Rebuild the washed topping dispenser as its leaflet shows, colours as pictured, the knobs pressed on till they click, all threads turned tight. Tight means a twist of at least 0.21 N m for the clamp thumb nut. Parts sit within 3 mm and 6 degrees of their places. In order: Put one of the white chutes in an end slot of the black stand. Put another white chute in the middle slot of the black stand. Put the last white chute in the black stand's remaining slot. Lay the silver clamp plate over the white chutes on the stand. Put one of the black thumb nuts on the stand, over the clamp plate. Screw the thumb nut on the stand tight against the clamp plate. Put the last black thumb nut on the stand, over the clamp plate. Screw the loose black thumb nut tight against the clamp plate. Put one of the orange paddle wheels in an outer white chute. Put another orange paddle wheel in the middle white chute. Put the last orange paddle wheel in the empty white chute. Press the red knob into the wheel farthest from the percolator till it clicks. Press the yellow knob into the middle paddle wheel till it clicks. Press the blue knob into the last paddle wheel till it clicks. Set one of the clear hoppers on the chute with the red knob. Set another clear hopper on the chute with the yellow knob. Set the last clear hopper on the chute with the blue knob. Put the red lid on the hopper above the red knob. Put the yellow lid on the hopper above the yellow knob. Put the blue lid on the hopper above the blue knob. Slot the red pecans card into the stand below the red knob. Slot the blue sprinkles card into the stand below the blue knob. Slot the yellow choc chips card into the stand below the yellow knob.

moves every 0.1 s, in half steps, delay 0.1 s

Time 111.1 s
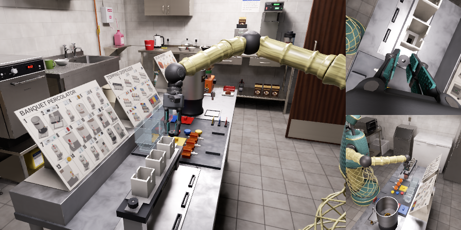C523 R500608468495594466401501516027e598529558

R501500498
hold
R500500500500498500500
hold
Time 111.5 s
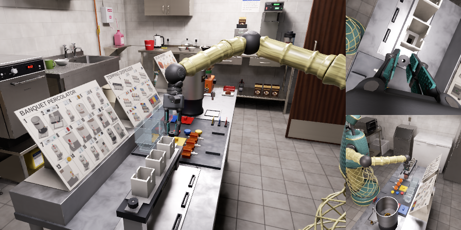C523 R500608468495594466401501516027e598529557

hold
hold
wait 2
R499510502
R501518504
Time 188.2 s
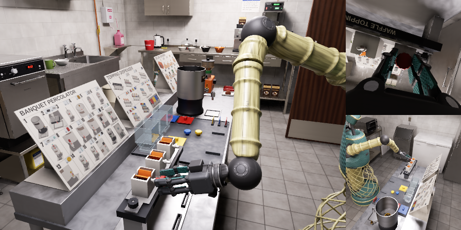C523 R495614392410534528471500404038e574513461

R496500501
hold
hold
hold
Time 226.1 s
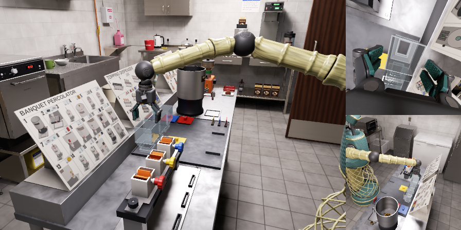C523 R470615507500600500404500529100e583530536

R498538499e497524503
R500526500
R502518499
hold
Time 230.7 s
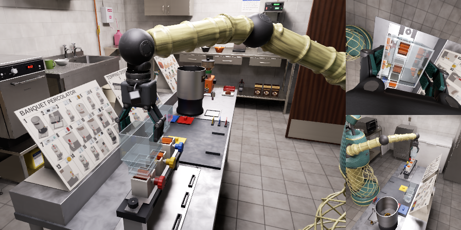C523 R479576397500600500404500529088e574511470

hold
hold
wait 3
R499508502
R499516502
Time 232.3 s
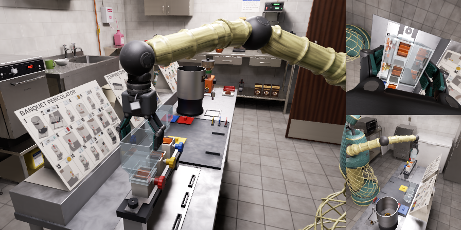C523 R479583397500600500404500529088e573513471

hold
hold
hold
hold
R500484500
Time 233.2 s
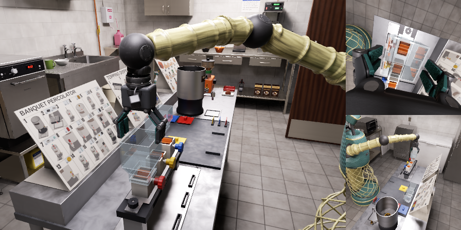C523 R479577397500600500404500529100e574511471

R502444540
R501462558
R500484575
R499510593e509492581
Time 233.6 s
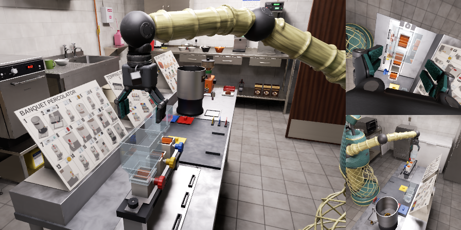C523 R479565406500600500404500529100e577505476

R501530602e506504591
R500540606e510508592
R500540606e512506584
R503538604e513508580
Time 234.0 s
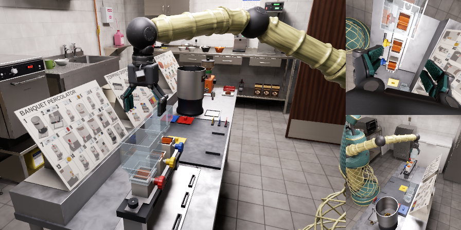C523 R478571427500600500404500529100e578505494

R502540606e514510578
R500540606e516516577
R500540606
R502542606
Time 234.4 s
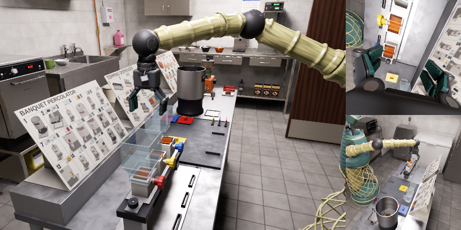C523 R479580452500600500404500529100e582508515

R503540604
R501538604e517524565
R501540604e518526563
R500540606e519526559
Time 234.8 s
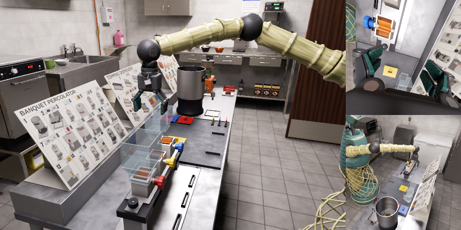C523 R479589475500600500404500529100e586512529

R500540606e520524555
R501540604e521524551
R501540604e520526549
R503540604e518528547
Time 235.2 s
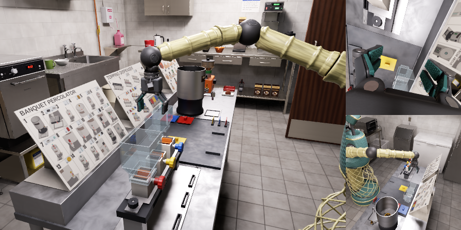C523 R479598498500600500404500529100e590518541

R501538604e517528542
R500536598e517528538
R502534592e515528535
R503532580
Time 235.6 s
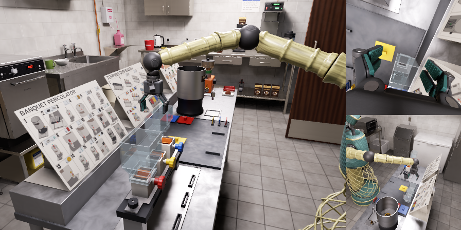C523 R479606520500600500404500529100e593525549

R500526568
R499518549
R499512533
R501508519
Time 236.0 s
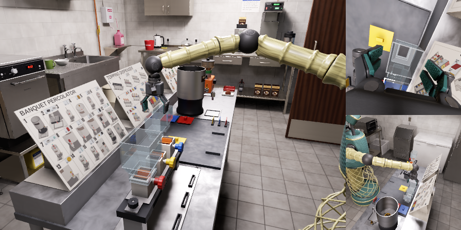C523 R479612534500600500404500529100e595528552

R501504511
hold
hold
hold
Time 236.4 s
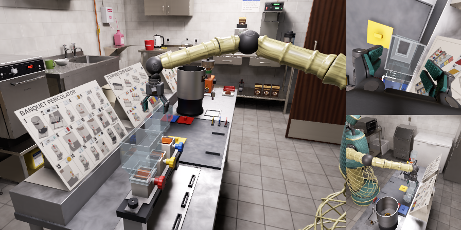C523 R479612536500600500404500529100e595528553

hold
hold
R501498498
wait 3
R501516498
R499534498
R499540498
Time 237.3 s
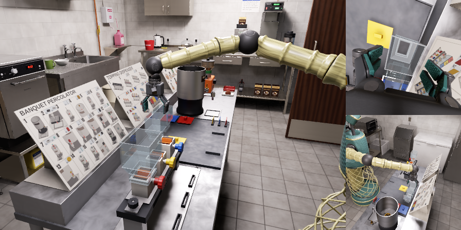C523 R479615535500600500404500529100e594530553

R500534500e495520503
R502524499e498518506
R502516499
R499508498
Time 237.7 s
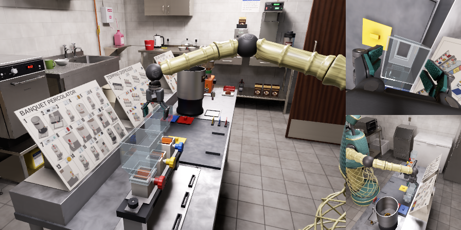C523 R479621535500600500404500529100e594533553

hold
R500498500
R502496501500500500476
hold
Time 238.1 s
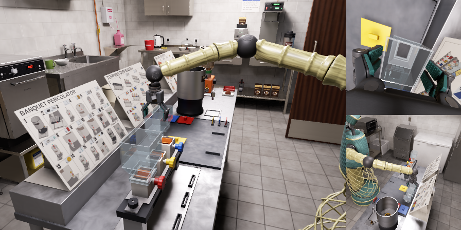C523 R479622535500600500404500529100e594533553

hold
hold
hold
hold
R501486498
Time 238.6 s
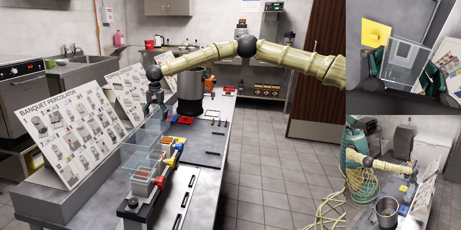C523 R479622535500600500404501529088e593533553

R501470498
R499448496
R500430492
R501414482e508462494
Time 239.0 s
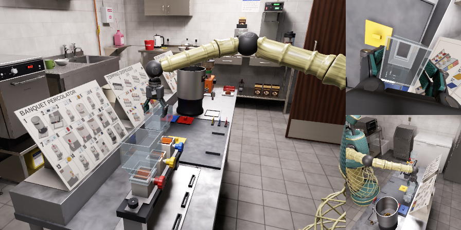C523 R479612535500600500404500529088e595528552

R504406470e508458492
R504410454e504456485
R503418437e499458479
R504434418
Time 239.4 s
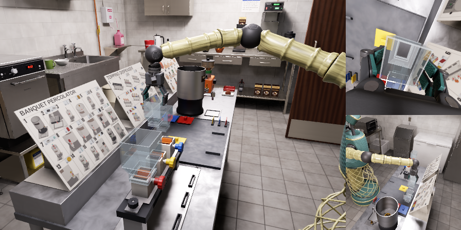C523 R479594526500600500404500529088e596519550

R507448407
R508458396
R509464392e487472463
R508468388e486478461
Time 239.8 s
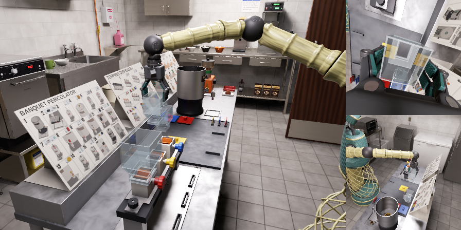C523 R481584504500600500404500529088e594511542

R508472388e483478456
R507472390e482478452
R508470388e483478450
R508472388e483480448
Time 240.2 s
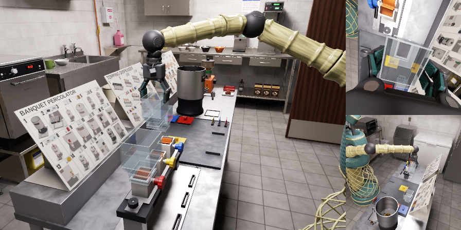C523 R483578480500600500404500529088e590506532

R507472390e482480443
R507472390e483480441
R507470390e483482439
R510470389e484484436
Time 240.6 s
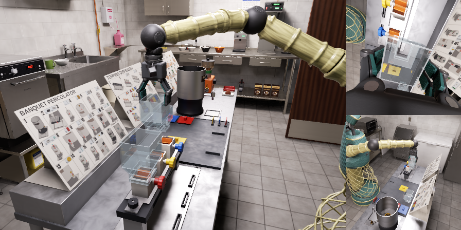C523 R484573457500600500404500529088e586502519

R510474389498500499500e485486434
R508484394e484492436
R506494404e485498442
R505508421
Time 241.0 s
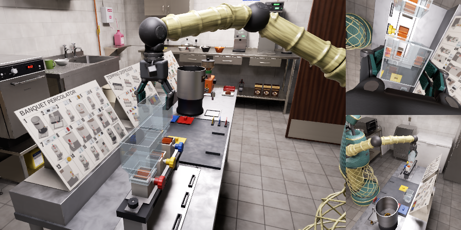C523 R486569434501600500404501529088e583500505

R504516439
R503522457
R504524472
R502520486
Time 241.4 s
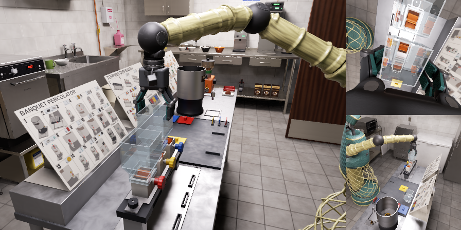C523 R487574424501600500404501529088e581501498

R501512496
hold
hold
R500498500
hold
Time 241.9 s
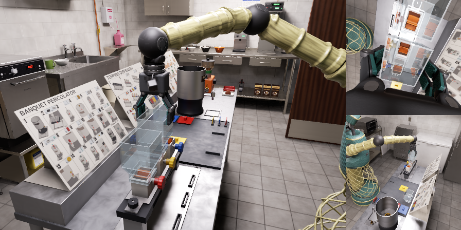C523 R487576423500600499404501529088e580502498

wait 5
R500506500
R500516500
R500520500
R500518500e495512505
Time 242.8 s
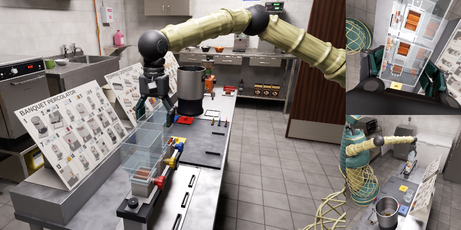C523 R487579423500600499404501529088e580503498

R500514500e495512505
R500514500
hold
hold
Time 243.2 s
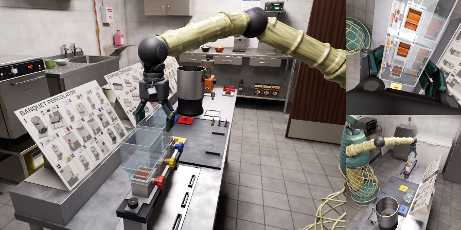C523 R487582423501600500404501529088e579505498

hold
R502500501500500500512
hold
R500498500
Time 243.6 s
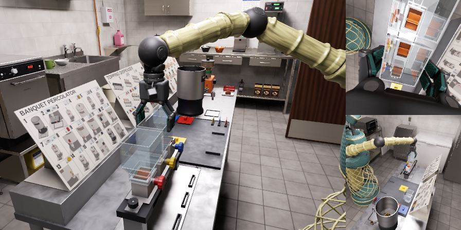C523 R487582424501600500404501529100e579505499

hold
hold
hold
R500488500
R500472500
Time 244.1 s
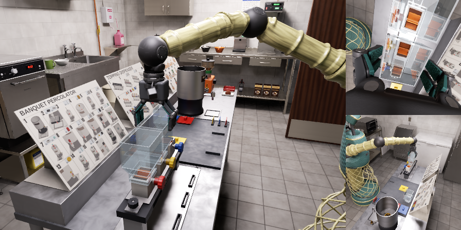C523 R487581424501600500404501529100e579504498

R502452501
R503440505
R501438519e513480512
R501442535
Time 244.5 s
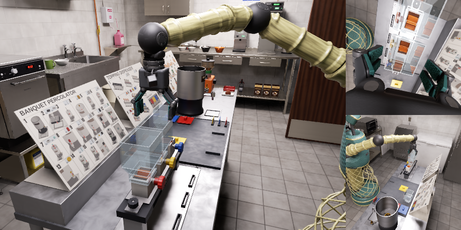C523 R487569425500600500404500529100e582500499

R499462556
R500480568
R500504583e517502561
R501524594e516510569
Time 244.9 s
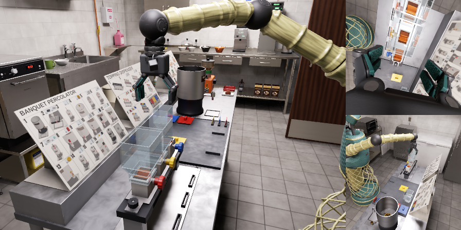C523 R487564437500600499404500529100e584497505

R501538602e517516573
R501538602e518516569
R502536600e519516565
R502536598e520518564
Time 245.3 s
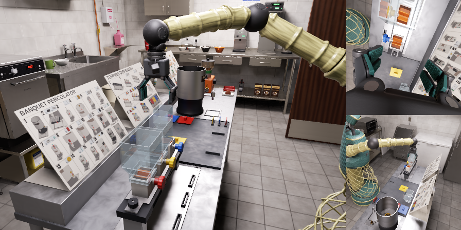C523 R487573461500600499404501529100e589501524

R502538600e520520562
R502540600e521522560
R502538600e520522555
R500536598e521522553
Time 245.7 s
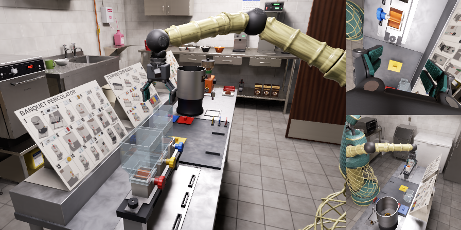C523 R487581483501600499404501529100e593506537

R500536598e521524551
R502538600502500501500e522524549
R501540602e522526548
R502538600e521528545
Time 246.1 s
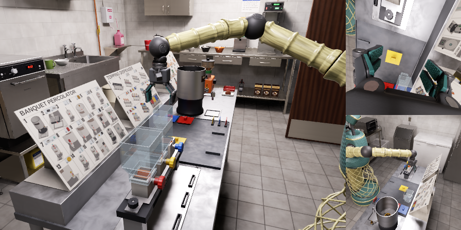C523 R487588502500600500404501529100e597510545

R502538598
R502538598
R502538600
R500538599e517534536
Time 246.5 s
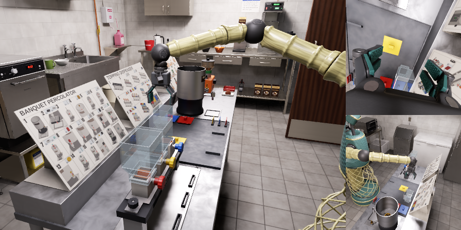C523 R487598526501600500404501529100e601517556

R502538600
R502538598
R502534592
R502532583e511530522
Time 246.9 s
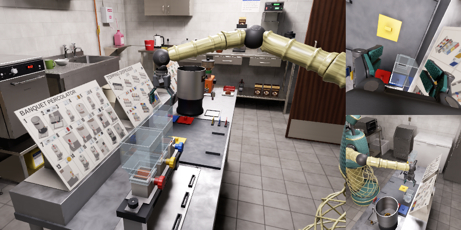C523 R487606548501600499404501529100e604524562

R501528573e509530519
R502522563
R500518544
R500510529
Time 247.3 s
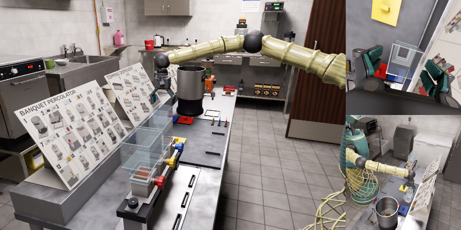C523 R487611561501600499404501529100e605528565

R502506517
R501502511
hold
hold
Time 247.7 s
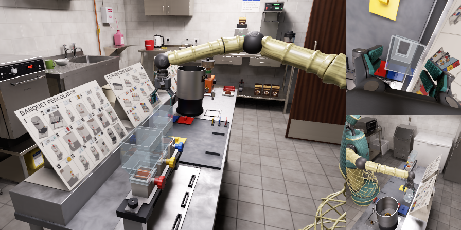C523 R487612564500600500404501529100e605530565

hold
hold
R501516498
R499534498
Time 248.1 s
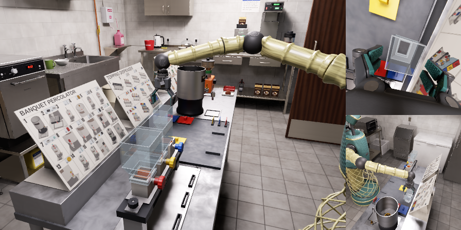C523 R487613564500600500404500529100e605530565

R499542498
R498536499
R501524498e499514502
R501516498e501512502
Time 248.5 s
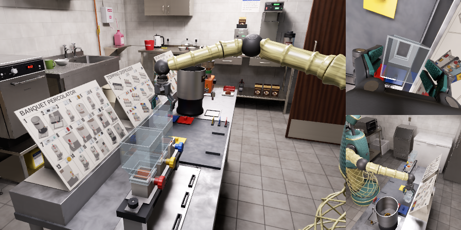C523 R487621564501600500404501529100e604534565

Re501508502
R500502500
hold
R501498498502500501476
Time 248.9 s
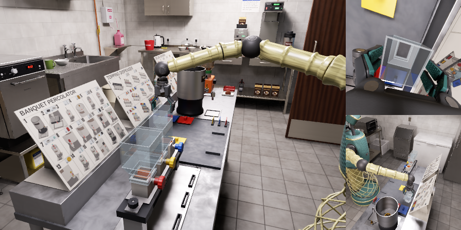C523 R487622564501600500404501529100e604535565

R501498498
hold
hold
hold
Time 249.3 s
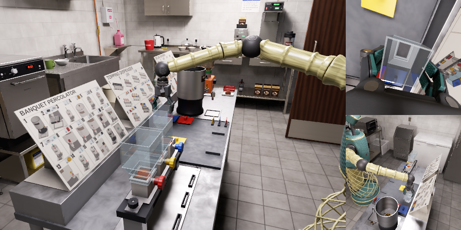C523 R487622564500600500404500529088e604535565

hold
R500490492
R501478482
R503466468
R504458454
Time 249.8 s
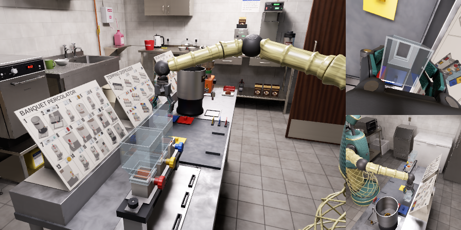C523 R487619561500600501404500529088e604532565

R503450435
R505448422e501466490
R505448412e499468487
R507452407498500499500e497466482
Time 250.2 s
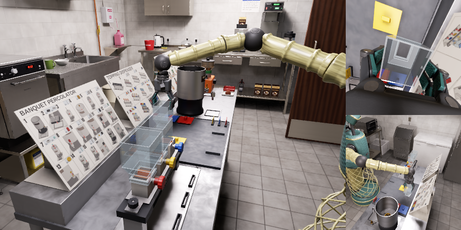C523 R488610548500600501404500529088e605526563

R506454402e494464478
R506454402e490466475
R506454402e489466472
R506454404e488468470
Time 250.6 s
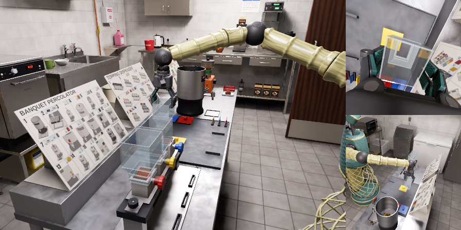C523 R490599524500600500404500529088e603516557

R506454404e488468468
R506452402e487466463
R506454404e485470463
R506454404e486470461
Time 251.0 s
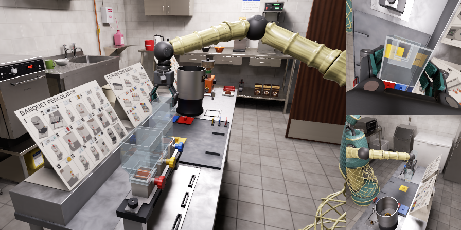C523 R491589504500600500404500529088e600509550

R506456404e484470458
R506454404e485470456
R506454402e484474454
R508454403
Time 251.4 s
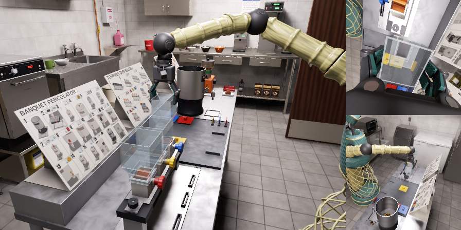C523 R492580483500600500404500529088e597503540

R507456405
R505456406
R506468410e482484452
R504482418e483492458
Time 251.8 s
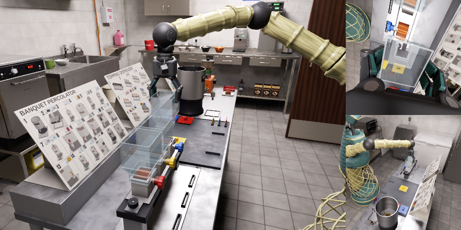C523 R494572463500600501404500529088e593497529

R504496433e485496465
R504506447
R504516464
R501520475
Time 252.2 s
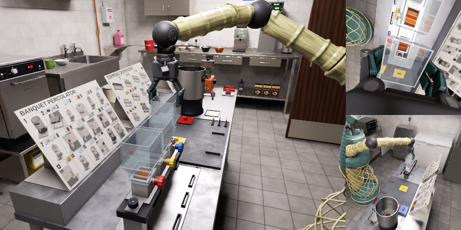C523 R495573451500600500404500529088e590497522

R501518488
R501512496
hold
hold
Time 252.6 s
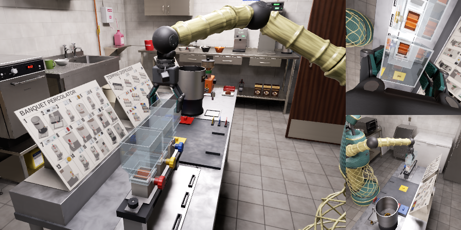C523 R495576450500600500404500529088e589498521

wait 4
R500508500
R500518500
R500522500
R500518500
